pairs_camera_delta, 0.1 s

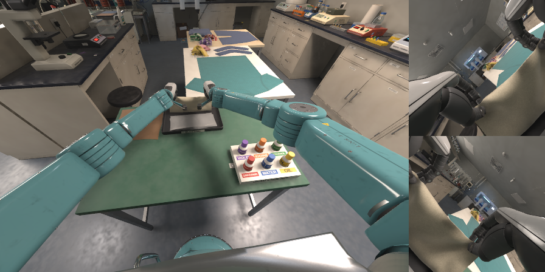R 16 -218 736, -6 15 99, -21 -97 13, 0, tips 16 40 123, 21 55 124, 4 56 124. L -159 -203 721, -6 15 99, -1 99 -15, 1, tips 16 -40 122, 21 -55 124, 4 -58 124. Base. Head -8 50. Camera 1335, 0 -64 -77

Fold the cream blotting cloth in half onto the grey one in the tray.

R: position x=+1 y=+16 z=+1 rotation rx=-1.0 ry=+0.0 rz=+0.0 grip=-1 thumb thumb_x=+0 thumb_y=+5 thumb_z=-2 index index_x=+0 index_y=-4 index_z=-1 middle middle_x=+0 middle_y=-1 middle_z=-1 | L: position x=+1 y=+16 z=+1 rotation rx=-1.0 ry=+0.0 rz=+0.0 grip=-1 thumb thumb_x=+0 thumb_y=-3 thumb_z=-1 index index_x=+0 index_y=+2 index_z=-1 middle middle_x=+0 middle_y=+0 middle_z=+0 | head pan=-0.1 tilt=+0.0
